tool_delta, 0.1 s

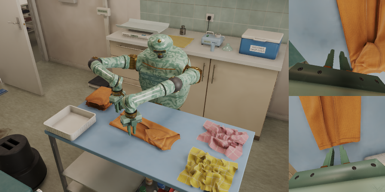R -183 933 1352, 0 100 0, -55 0 -84, 18. L -87 930 1117, -1 100 0, 91 0 41, 18. Base. Camera 1001, -1 52 85, 100 2 0

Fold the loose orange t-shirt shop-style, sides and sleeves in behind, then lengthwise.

R514493500500500500500 L500500500 B505487500
